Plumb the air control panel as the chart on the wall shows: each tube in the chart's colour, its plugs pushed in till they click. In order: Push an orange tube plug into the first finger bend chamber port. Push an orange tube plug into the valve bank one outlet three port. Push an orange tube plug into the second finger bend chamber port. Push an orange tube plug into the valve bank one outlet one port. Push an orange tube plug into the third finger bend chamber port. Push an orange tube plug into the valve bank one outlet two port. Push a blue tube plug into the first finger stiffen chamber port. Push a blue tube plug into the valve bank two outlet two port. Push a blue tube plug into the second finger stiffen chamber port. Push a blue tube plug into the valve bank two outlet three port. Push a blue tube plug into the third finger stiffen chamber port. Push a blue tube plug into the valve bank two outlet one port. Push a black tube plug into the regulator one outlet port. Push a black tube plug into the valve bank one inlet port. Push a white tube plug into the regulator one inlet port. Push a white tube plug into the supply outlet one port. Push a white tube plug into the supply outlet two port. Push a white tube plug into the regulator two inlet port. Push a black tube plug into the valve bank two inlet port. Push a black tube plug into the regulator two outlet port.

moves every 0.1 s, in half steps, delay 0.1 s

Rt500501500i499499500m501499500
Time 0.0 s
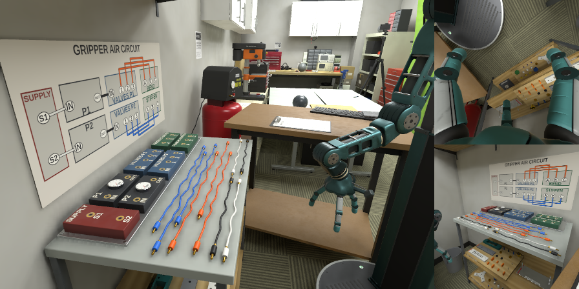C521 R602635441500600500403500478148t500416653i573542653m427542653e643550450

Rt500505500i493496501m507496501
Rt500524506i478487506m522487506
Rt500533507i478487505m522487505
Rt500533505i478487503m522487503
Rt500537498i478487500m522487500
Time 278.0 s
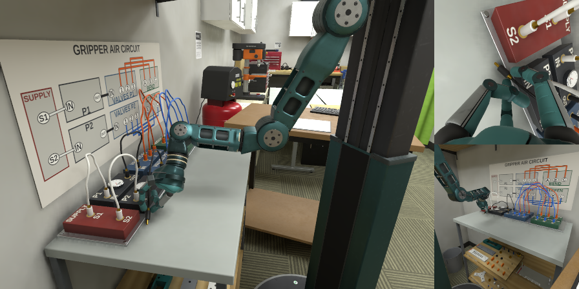C521 R449611411446584489455482587022t500530607i512507653m488507653e538557430

Ri481489488m519489488
Ri482490487m518490487
hold
Rt500500499
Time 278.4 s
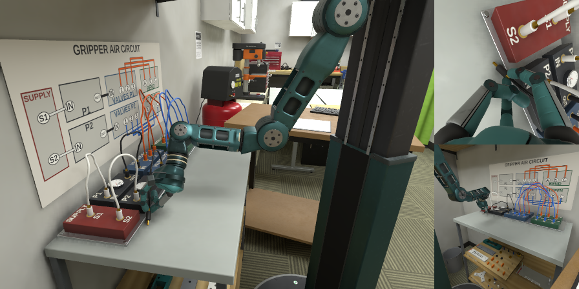C521 R449611411446584489455482587018t500530607i509505651m491505651e538557430

Rt500500498
hold
hold
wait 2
R506478502502500501500
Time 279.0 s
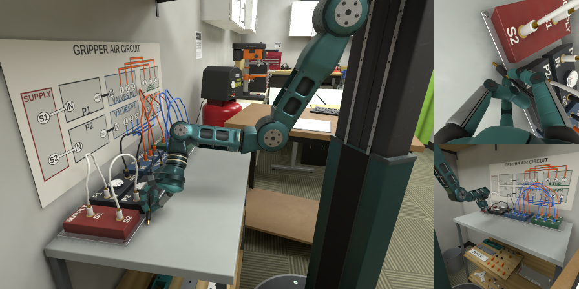C521 R449611411446584489455482587018t500530605i509505651m491505650e538557430

R518460503507498505500
R548470512519492515500
R574490523531486522500
R561484545537480521500
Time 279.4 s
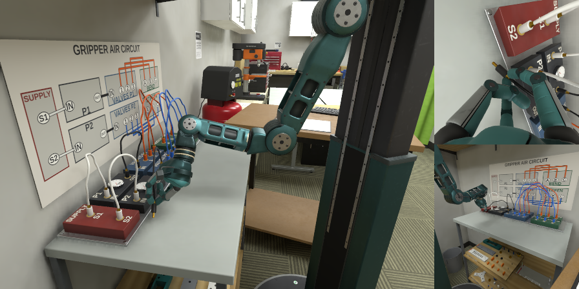C521 R455605413441581494453472584017t500529605i509505651m491505650e544560429

R526464567537476516500
R496456583538474512500
R482458585540474509500
R477464582540474509500
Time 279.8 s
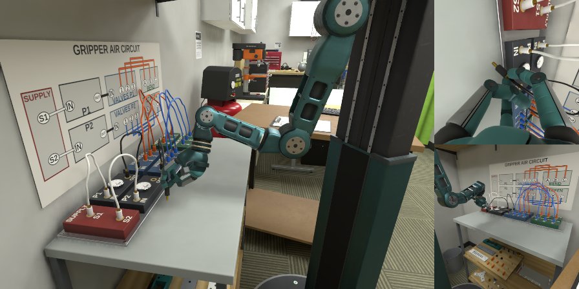C521 R460598427432573504445445563018t500530605i509505651m491505650e554563430

R478472577542474510500
R472476575544474511500
R460480575541476511500
R451494566536478511500
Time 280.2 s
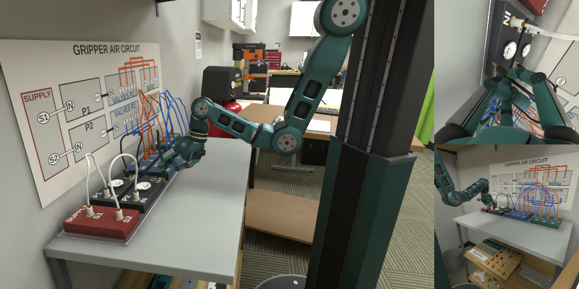C521 R453591446424564511441425529017t500530605i509505651m491505650e548561433

R449510552530484509500
R458520532519490504500
R470522515509496501500
R487516505
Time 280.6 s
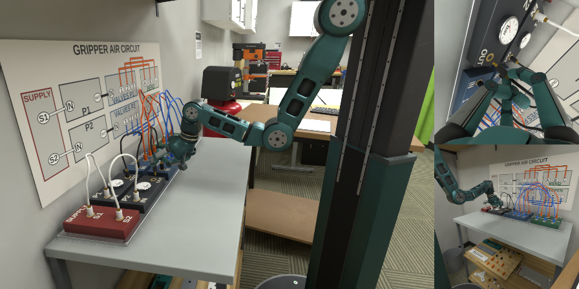C521 R445594453421559513442420512018t500530605i509505651m491505650e544559434

hold
hold
hold
R497506498498502499500
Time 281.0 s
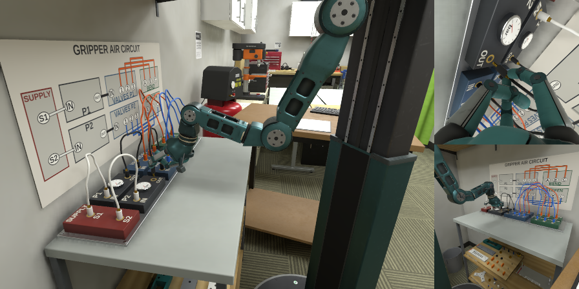C521 R444595454420559514442419511018t500530605i509505651m491505650e543559435

R497510498497502498500
R497512498497502498500
R500512500
R500516500
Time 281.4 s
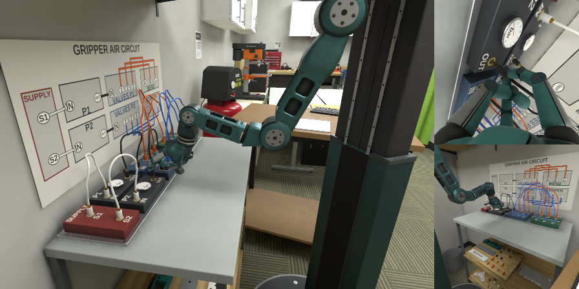C521 R443598453421560514441420513017t500529605i509505651m491505650e542559435

R500518500
R500522500
R503526500
R503530500
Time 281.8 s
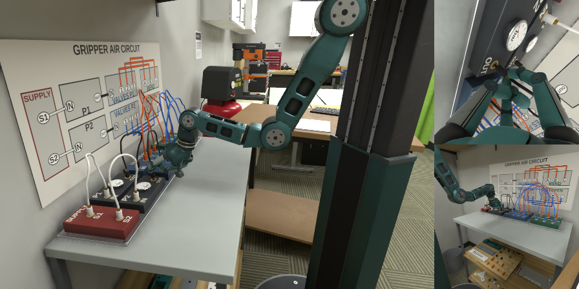C521 R443601453421559514442420513018t500530605i509505650m490506650e542559435

R503532500
R503536500
R503538500
R501532498
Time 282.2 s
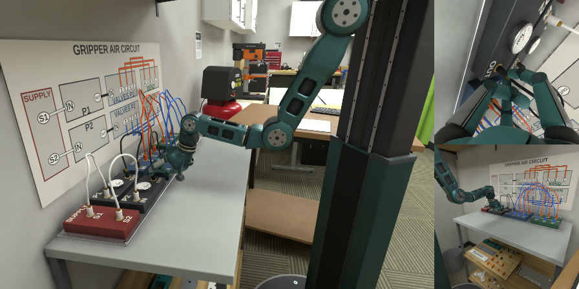C521 R443602453420558514443419513018t500530605i510506650m490506649e543559434

R501528498
R501510498
R503492500
R500490500
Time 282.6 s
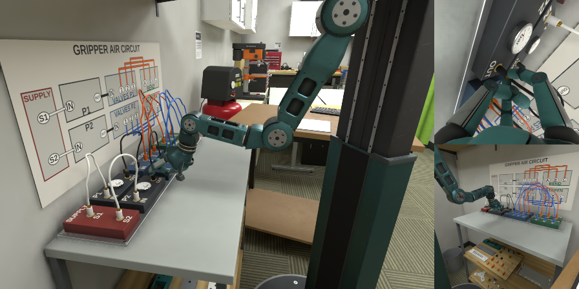C521 R443602453421560514442420513018t500530605i509505650m490506650e543559434

hold
Rt500500501
hold
Rt500500502i486492491m514492491
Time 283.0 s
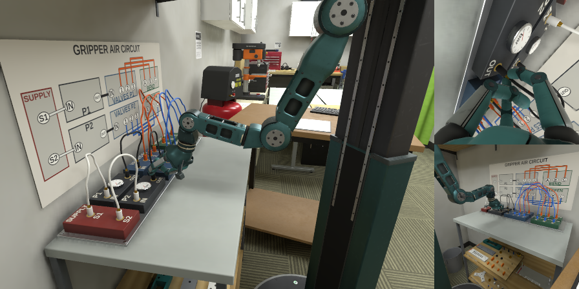C521 R443602453422561514441421514018t500530605i509505650m491505650e542559435

Rt500500501i509505499m491505499
R500494500
Ri509505499m491505499
Rt500500498i506504501m494503501
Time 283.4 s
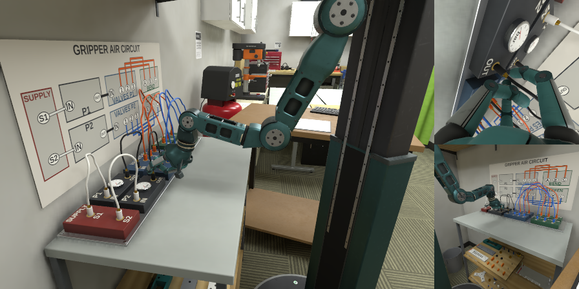C521 R443601453421560514441420513027t500530607i515509649m485509649e542559435

Ri500500502m500500502
Ri498499503m502499503
Ri497498502
Rt500500501m502499502
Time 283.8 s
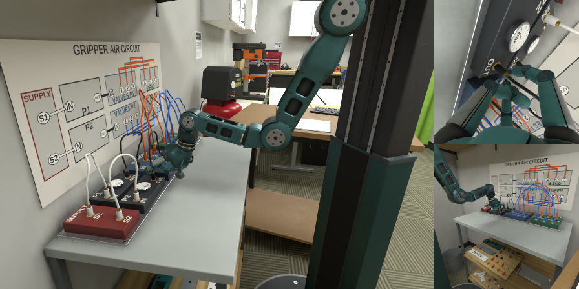C521 R443601453421560514441420514030t500530605i517510652m483510651e542559435

Ri498499501m502499501
Rt500500502
hold
hold
R523496492
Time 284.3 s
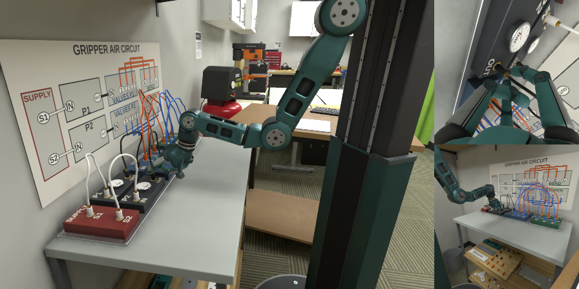C521 R443601453421560514441420514027t500530606i515509653m484509652e542559435

R549490483
R580486476
R602486476
R605486483
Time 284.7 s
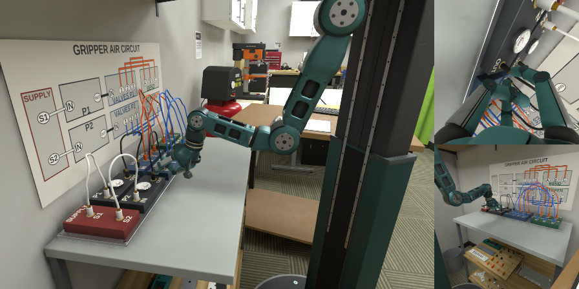C521 R455599450422561514441420514027t500530607i515509653m485509652e557563431

R593486492
R571488496
R548492497
R523496499
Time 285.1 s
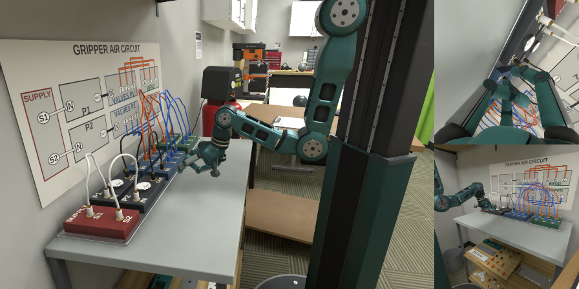C521 R472596448421560514441420514027t500530607i515509653m485509652e569565429

hold
R500500500
hold
hold
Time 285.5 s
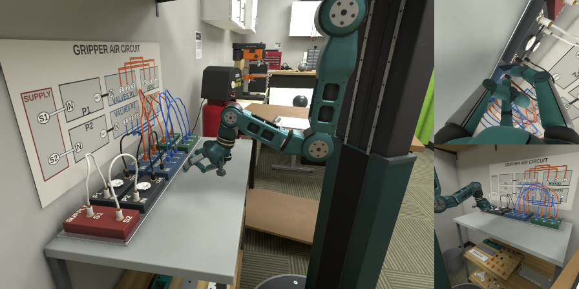C521 R475596448421560514441420514027t500530607i515509653m485509652e572565428

hold
hold
hold
hold
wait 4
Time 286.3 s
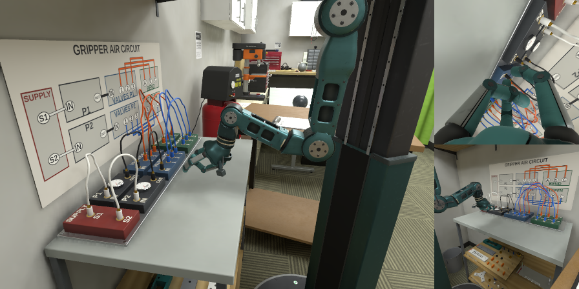C521 R475596448421560514441420514027t500530607i515509653m485509652e572565428

hold
hold
hold
hold
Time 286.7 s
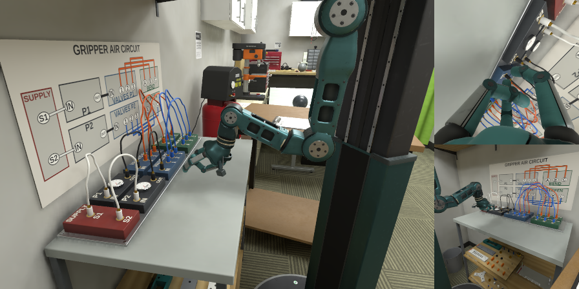C521 R475596448421560514441420514027t500530607i515509653m485509652e572565428

done
